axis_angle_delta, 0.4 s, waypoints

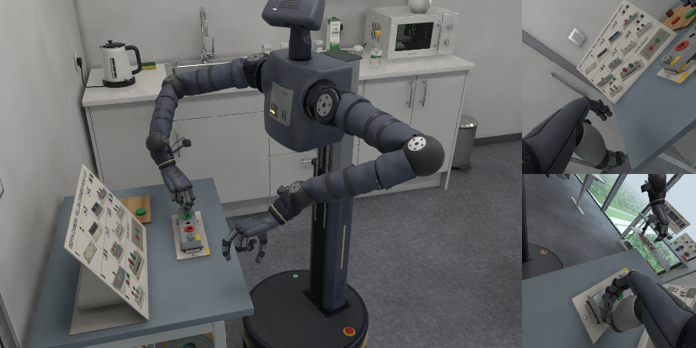R 445 -85 64, 0 -1 -100, -21 98 -1, 15, tips 14 34 124, 23 64 125, 6 65 125, -9 40 58, -21 40 53. L 439 329 122, 34 10 -94, -89 36 -29, 66, tips 15 -6 125, 24 -87 125, 7 -87 125, -10 -40 66, -21 -39 59. Base. Camera 873 1213 897, -43 -77 -48, -87 50 -2

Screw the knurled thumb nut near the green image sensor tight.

right position: -0.2 0.1 0.0; rotation: 0.02 0.00 -1.00 26.7; gripper: 0.1; thumb: 0.3 1.6 -0.6; index: -0.1 -0.8 -0.2; middle: -0.1 -0.9 -0.3; ring: 0.0 0.1 -0.1; little: 0.0 0.1 -0.1
left position: 0.1 0.0 -0.1; gripper: 6.6; thumb: 0.0 0.0 0.0; index: 0.0 0.1 0.0; middle: 0.0 0.0 0.0; ring: 0.0 0.0 0.0; little: 0.0 0.0 0.0
base: 0.0 0.0 0.0
